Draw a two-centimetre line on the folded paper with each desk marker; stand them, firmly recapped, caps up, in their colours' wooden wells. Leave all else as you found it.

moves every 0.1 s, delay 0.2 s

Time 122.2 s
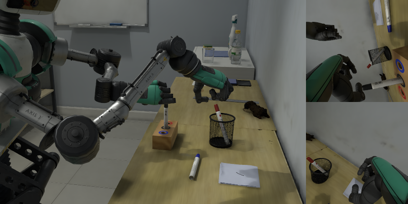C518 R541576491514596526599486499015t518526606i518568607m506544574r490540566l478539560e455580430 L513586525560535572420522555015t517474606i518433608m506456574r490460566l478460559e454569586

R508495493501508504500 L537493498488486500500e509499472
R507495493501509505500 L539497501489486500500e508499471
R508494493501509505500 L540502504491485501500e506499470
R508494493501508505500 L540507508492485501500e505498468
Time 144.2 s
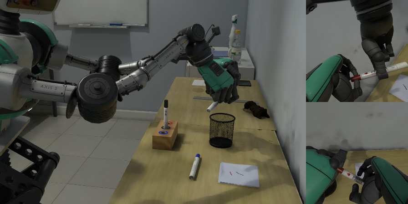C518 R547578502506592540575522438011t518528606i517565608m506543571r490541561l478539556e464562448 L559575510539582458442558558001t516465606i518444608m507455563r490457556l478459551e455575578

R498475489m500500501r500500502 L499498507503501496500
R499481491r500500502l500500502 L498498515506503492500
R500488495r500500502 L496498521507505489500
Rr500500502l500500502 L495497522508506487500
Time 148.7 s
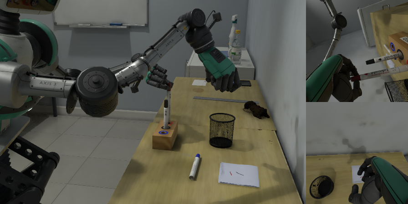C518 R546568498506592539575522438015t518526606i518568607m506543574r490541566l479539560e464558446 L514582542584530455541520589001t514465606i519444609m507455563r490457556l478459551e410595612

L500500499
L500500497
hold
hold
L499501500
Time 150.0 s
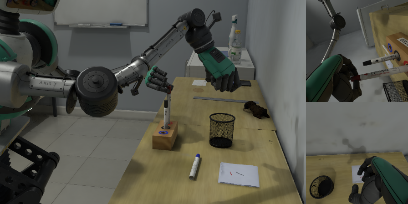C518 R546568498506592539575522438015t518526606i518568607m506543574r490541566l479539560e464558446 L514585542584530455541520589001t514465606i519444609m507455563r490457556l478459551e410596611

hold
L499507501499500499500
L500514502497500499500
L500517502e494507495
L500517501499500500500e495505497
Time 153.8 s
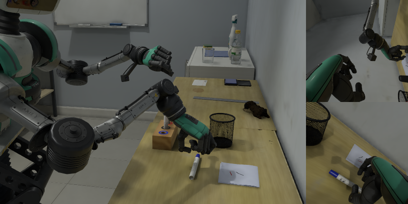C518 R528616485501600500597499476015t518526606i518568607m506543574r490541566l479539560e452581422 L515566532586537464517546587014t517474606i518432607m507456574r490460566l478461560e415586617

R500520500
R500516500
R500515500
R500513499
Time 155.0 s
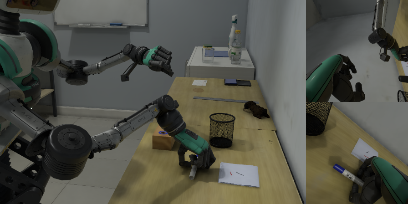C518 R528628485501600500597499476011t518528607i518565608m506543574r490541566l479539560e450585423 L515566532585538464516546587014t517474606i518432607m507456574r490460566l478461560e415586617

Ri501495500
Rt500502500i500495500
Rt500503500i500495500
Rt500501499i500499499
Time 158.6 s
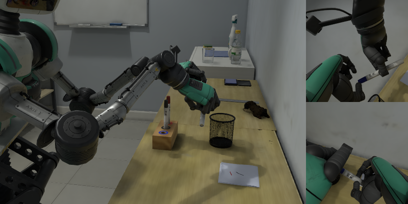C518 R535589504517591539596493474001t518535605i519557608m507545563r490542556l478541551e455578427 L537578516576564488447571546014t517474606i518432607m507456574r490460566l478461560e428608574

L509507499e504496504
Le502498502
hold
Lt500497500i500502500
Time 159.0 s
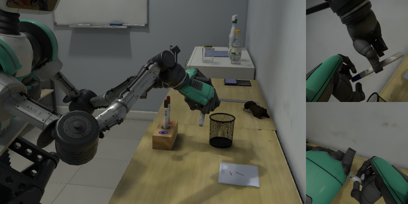C518 R535588504517591539596493474001t518535605i519557608m507545563r490543556l478542551e455578427 L541582515578562493447571546014t517474606i518432607m507456574r490460566l478461560e430607574

Lt500495500i500504500
Li500504500
Li500504500
Li500505500
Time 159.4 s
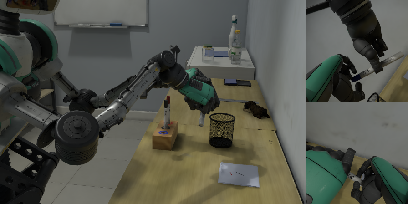C518 R535589504517591539596493474001t518535605i519557608m507545563r490543556l478542551e455578427 L541582515578562493447571546010t517471606i518435607m507456574r490460566l478461560e430607574

Lt500499500
Lt500498500i500505500
Lt500497500i500505500
Lt500497500
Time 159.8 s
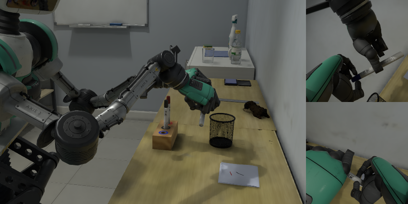C518 R535588504517591539596493474001t518535605i519557608m507545563r490543556l478542551e455578427 L541582515578562493447571546005t517468606i518440608m507456574r490460566l478461560e430607574

Lt500501500i500501500
Lt501493495i501508495m500500499r500499498l501500499
Lt502484490i503515489m500500497r500500497l501500497
Rt503519490i505479484 Lt503478487i504519486
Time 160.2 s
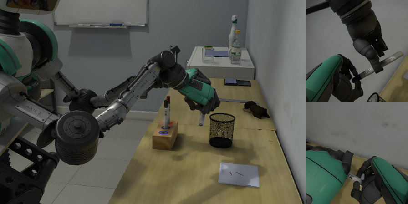C518 R535589504517591539596493474001t518535605i519557608m507545563r490543556l478542551e455578427 L541582515578562493447571546003t517468607i518442608m507456574r490460566l478461560e430607574

L500500500497503502500t503480488m500500497r500500497l501500497
L500500500495506504500t503479487i504520487m500500497r500500497l501500497
L500499501495507505500m500500497r500500497
L500499500495507504500m500500497r500500497l500500498
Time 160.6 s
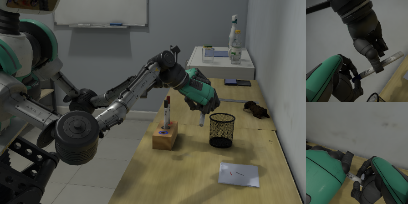C518 R535588504517591539596493474001t517535606i519557608m507545563r490543556l478542551e455578427 L541582515576563489447572546000t518465606i519443607m507456571r490460563l479461556e430606577

L500499500496505502500t503478486m500500497r500500497l500500498
hold
Li505520485m500500497r500499498l500499498
hold
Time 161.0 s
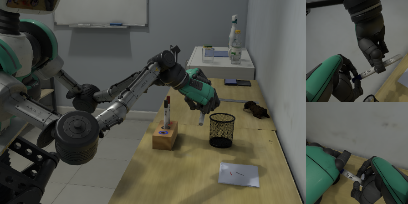C518 R535588504517591539596494474001t518535606i519557608m507545563r490543556l478542551e455578427 L541582515572566479448572546000t517465607i519444608m507456567r491460559l479461553e432604581

R500501499
R499501498 Lm500499498r499499499l500499499
R499501497
R499502496
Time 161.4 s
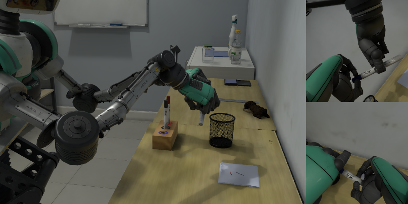C518 R535589504517591539596493474001t518534606i519557608m507545563r490543556l478542551e454579426 L541582515572566479448572546000t517465607i519444608m507456564r491460558l479460552e432604581

R499502495 Lt503478485r500499499l500499499
R499502495
R500503494 L500498502
R500503494 Lr500498499
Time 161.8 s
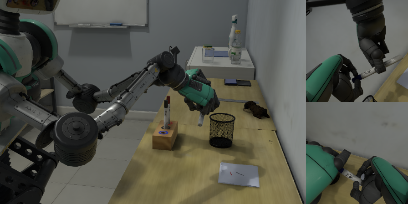C518 R535589503517591539596493474001t519534606i519556608m507545563r490543556l478542551e454579426 L541582514572566479448572546001t517465607i519444608m507455563r490459556l478458551e432604581

R500503493
R499503493
R499504492
R499502494
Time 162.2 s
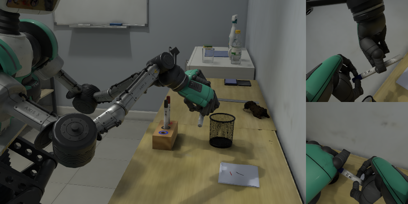C518 R535590501517591539596493474001t519534606i519556607m507545563r490543556l478542551e453579424 L541583514572566479448572546001t518465607i519444608m507455563r490457555l478458550e432604581

R498503492e496499491
R498505489
R498506484498499499500
R500507481495498499500
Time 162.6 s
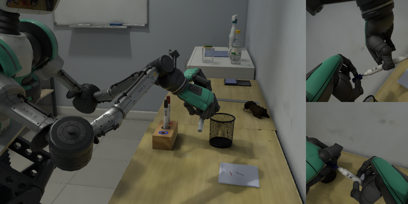C518 R534591498517591539596493474001t518534606i519556608m507545563r490543556l478542551e451580421 L541582515572566479448572546001t518465607i519444608m507455563r490457555l478458550e432603581

R504505480490496499500 L500500500
R507505482485495499500 L500500500500500501500
R510504483483494498500
R511504485483494498500 L500500500500501500500
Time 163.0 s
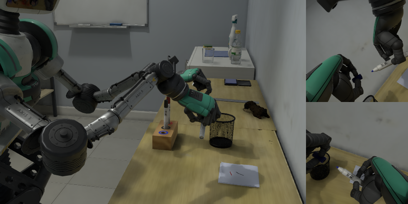C518 R535595490517594530597489479001t518534606i519556608m507545563r490543556l478542551e450578417 L541582515572566479448572546001t518465607i519444608m507455563r490457555l478458550e432603581

R512505485482494498500
R512506486482494499500
R513506487483494499500 L500499500500501501500
R514507488483494498500
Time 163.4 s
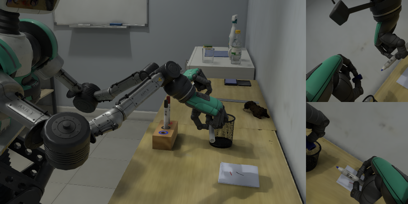C518 R540597482518598505598483491001t518534606i519556607m507545563r490543556l478542551e453574418 L541582515572566478448572547001t518465607i519444608m507455563r490457555l478458550e432603581

R515508489482494498500e507491506 L500500500
R515509490482494498500
R516510490483494499500 L501499500
R517510490483494499500 L501498500500501500500
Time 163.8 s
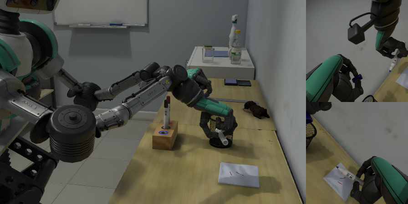C518 R547600476520596481598480505001t518534606i519556607m507545563r490543556l478542551e455571421 L541583515571567478448571547001t518465607i519444608m507455563r490457555l478458550e433603582

R518511491482494499500
R519512492482493498500
R519513494483493498500 L500500500
R519513494483494499500 L500500499500501500500
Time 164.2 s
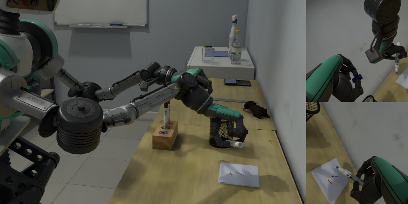C518 R555605471524588459597482518001t518534606i519556607m507545563r490543556l478542551e458570427 L542582515570567477448571548001t518465607i519444608m507455563r490457555l478458550e433602583

R519513495484495499500
R519513496485495499500
R515511497488496499500
R510507498492497499500
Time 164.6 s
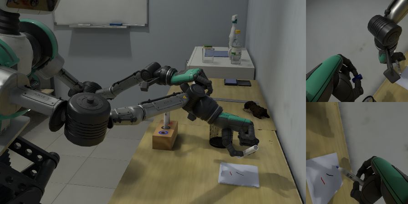C518 R564610467529575440594487530001t518534606i519556607m507545563r490543556l478542551e461569436 L542582514570567476448571548001t518465607i519444608m507455563r490457555l478458550e433602583

R504503499496498499500
hold
hold
R500505500
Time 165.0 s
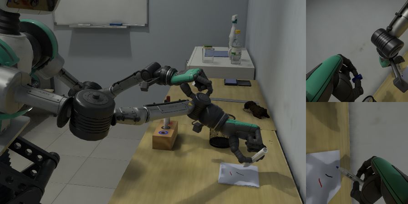C518 R568612466532568434593490535001t518534606i519556607m507545563r490543556l478542551e461570440 L542582514570567476448571548001t518465607i519444608m507455563r490457555l478458550e433602583

R501509500
R500510501t502520490i505479483
R500507501
R499504500
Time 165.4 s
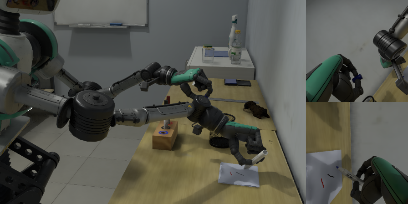C518 R568615466532568434593490535001t518534606i519556607m507545563r490543556l478542551e461571441 L542582514570567476448571548001t518465607i519444608m507455563r490457555l478458550e433602583

R500501499
R501500496
R501500494
R502500492
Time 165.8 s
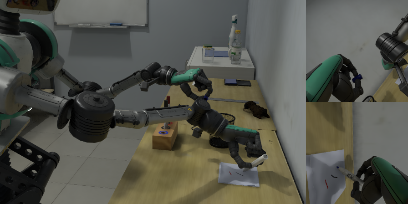C518 R568616466532568434593490535002t517534606i519556607m507545563r490543556l478542551e461571441 L542582514570567476448571548001t518465607i519444608m507455563r490457555l478458550e433602583

R502499492
R501499495
hold
hold
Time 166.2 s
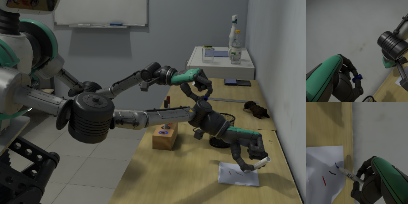C518 R569616463532568434593490535002t517534606i519556607m507545563r490543556l478542551e461571439 L542582514570567476448571548001t518465607i519444608m507455563r490457555l478458550e433602583

R500500499 Lt501479486
R501500497
hold
R500498499
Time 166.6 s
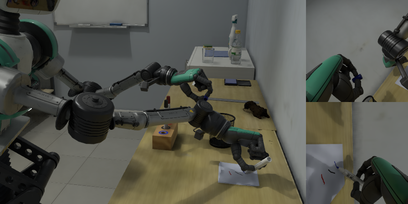C518 R569616462532568434593490535002t517534606i519556607m507545563r490543556l478542551e461571439 L542582514570567476448571548001t518465607i519444608m507455563r490457555l478458550e433602583

R497489500501500500500e501493492
R492480501503501500500
R481473503507504500500
R471469506511506500500
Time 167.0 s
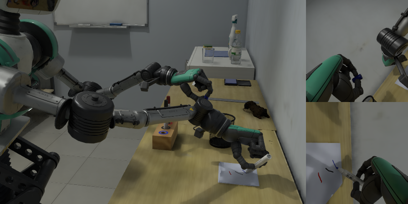C518 R568612462532569435593489534002t517534606i519556607m507545563r490543556l478542551e461569436 L542582514570567476448571548001t518465607i519444608m507455563r490457555l478458550e433602583

R466466507514507500500 L499500501500500501500
R464466509516508501500
R466469510516508502500
R468472511516509502500e496495486 L500499500
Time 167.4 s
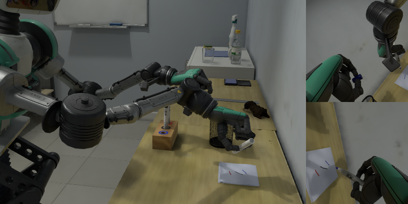C518 R553600466527581448596483523002t517534606i519556607m507545563r490543556l478542551e458568424 L541583515570568476448570548001t518465607i519444608m507455563r490457555l478458550e433602583

R471476512517509502500e497495490
R474478512517509501500
R477482513516509501500
R480486514516509502500
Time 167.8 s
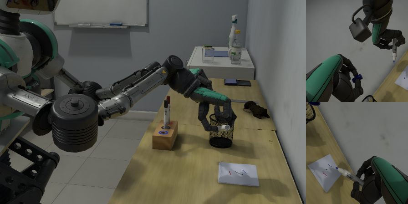C518 R540590471520592466598481507002t517534606i519556607m507545563r490543556l478542551e456566418 L542582515570568476448570548001t518465607i519444608m507455563r490457555l478458550e433601583

R483490516516509502500
R486493516516508502500 L499500500500501500500
R489497516516508502500
R492500517516509502500
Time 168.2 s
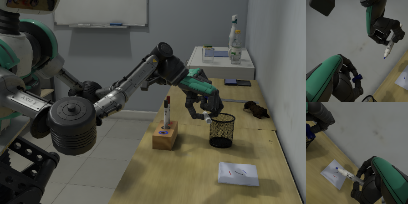C518 R532585479516598487598483490002t517534606i519556607m507545563r490543556l478542551e455569419 L541583514569568476448570548001t518465607i519444608m507455563r490457555l478458550e433601583

R495503518516509502500
R497507518516508502500
R500510518515508501500
R502511517514507501500e499509507
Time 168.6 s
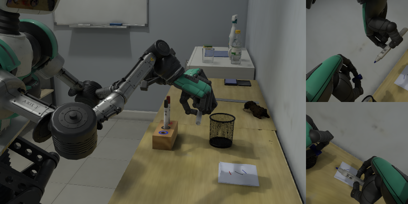C518 R530587487513599509596490475002t517534606i519556607m507545563r490543556l478542551e455573422 L541582514569568476448570548001t518465607i519444608m507455563r490457555l478458550e433601584

R503510513511506501500
R503507509507504501500
R501504505504502500500
R500501502
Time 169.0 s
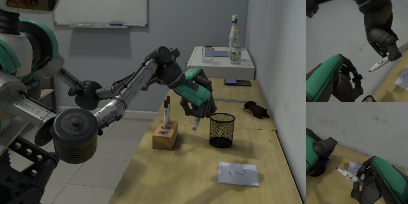C518 R531591494512596524594497465002t517534606i519556607m507545563r490543556l478542551e455577425 L541582514569568476448570548001t518465607i519444608m507455563r490457555l478458550e433601584

hold
hold
hold
R501499504504502499500
R502499509508503499500
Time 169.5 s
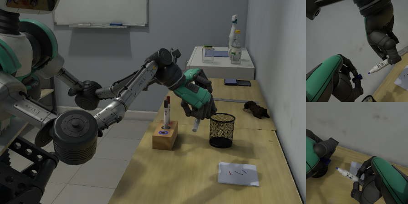C518 R531591494513596526594497465002t517534606i519556607m507545563r490543556l478542551e454577425 L541582514569568476448570548001t518465607i519444608m507455563r490457555l478458550e433601584

R501499510508503499500
R501498510506503499500
R502497510503502499500
R503496511
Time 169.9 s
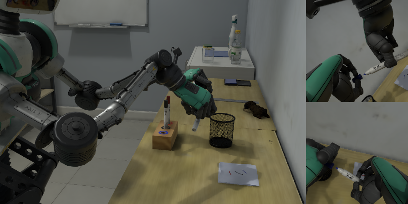C518 R532591498516592535592499461002t517534606i519556607m507545563r490543556l478542551e454579426 L541582514569568476448570548001t518465607i519444608m507455563r490457555l478458550e433601584

R504495512
R504495511
R503496511
R503495511
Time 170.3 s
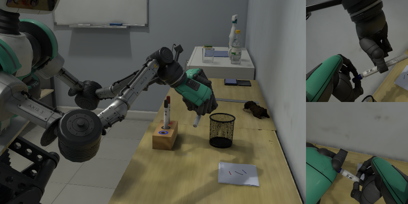C518 R534589503516592535592499460002t517534606i519556607m507545563r490543556l478542551e456578431 L541582515569568476448570548001t518465607i519444608m507455563r490457555l478458550e433601584

R503494514
R503494514501499499500
R502494512 L498502495
R500495507 Lt504480487i505521483
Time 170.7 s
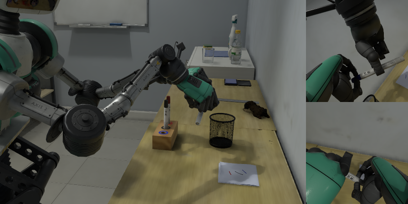C518 R535588507516592535591500459001t515534606i519556607m507545563r490543556l478542551e458577435 L542582516570568476448571548000t514465606i518443609m507455563r490457555l478458550e433601584

R497498500 Lt506479486i505520484
R495500494t505521486i504480486
R495502489
R495504488
